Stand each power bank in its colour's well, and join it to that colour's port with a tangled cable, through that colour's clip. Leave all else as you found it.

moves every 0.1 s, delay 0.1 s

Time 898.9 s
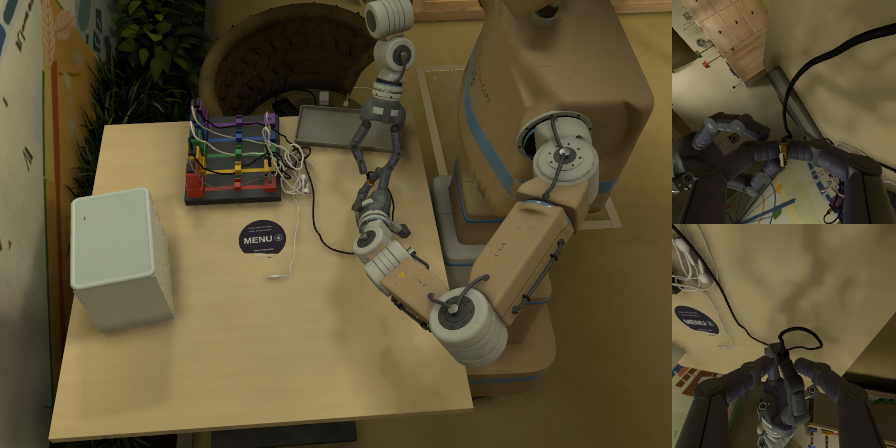C555 R520754457484579441598518497021t500481646i500518646e514689549 L519759455501530595447581475002t500510629i500491631e548710346

R499509497494500503500 L501499501502492481500
R499507497498500501500 L501499500501495490500e499500501
R499504499
R500502500 L501498501500500499500
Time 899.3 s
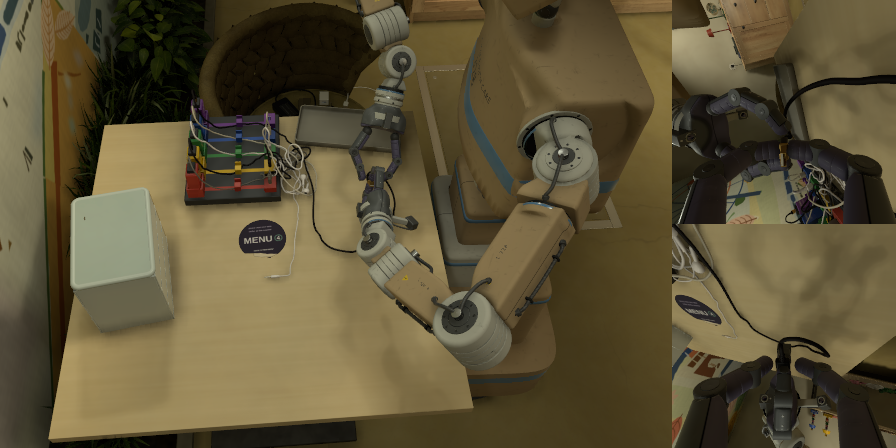C555 R519758455479569431597524494022t500480646i500519646e515700555 L519759454498529596476593472002t500510629i500491631e550711346

hold
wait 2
R502498500t500505500i500496500
R502498500499499500500
Rt500505500i500496500
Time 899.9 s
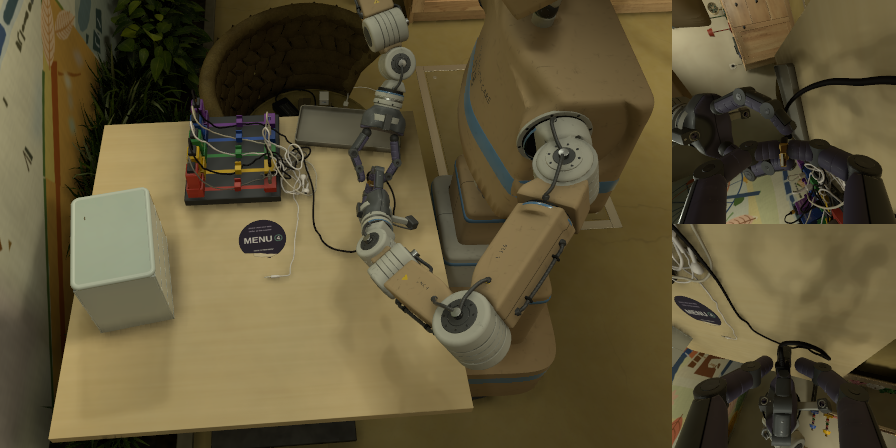C555 R519758455479569431597524494020t500481646i500518646e515701555 L519759455498529596476593472002t500510629i500491631e550711346

Rt500499500i500496500
Ri500496500 L500499501
Ri500496500
Ri500495500 Lt500480484i500533466
